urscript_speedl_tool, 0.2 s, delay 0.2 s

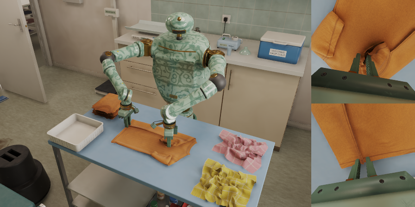R -187 980 1353, 1 100 -1, -47 0 -88, 18. L 58 978 1165, 0 100 1, 10 -1 100, 18. Base. Camera 1001, -1 52 85, 100 2 0

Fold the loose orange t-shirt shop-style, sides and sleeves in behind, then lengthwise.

speedl(in_tool([-0.003, 0.056, -0.014, 0.00, 0.00, 0.00]), a=5) # right
rq_move(214) # right
speedl(in_tool([0.059, -0.028, -0.014, -0.01, -0.01, 0.08]), a=5) # left
rq_move(213) # left
set_base([0.000, 0.000, 0.00])
